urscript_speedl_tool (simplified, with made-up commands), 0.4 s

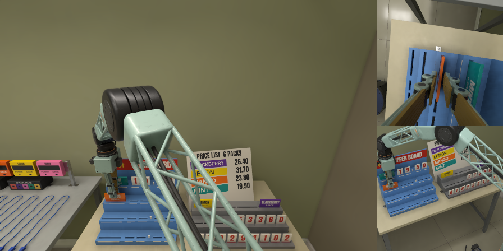R -396 651 739, 0 100 0, 0 0 100, 18. Base. Camera 857, 0 34 94, 100 0 0

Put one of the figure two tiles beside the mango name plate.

speedl(in_tool([-0.092, -0.021, -0.083, 0.00, 0.00, 0.00]), a=5)
rq_move(229)
set_base([0.000, 0.000, 0.000])
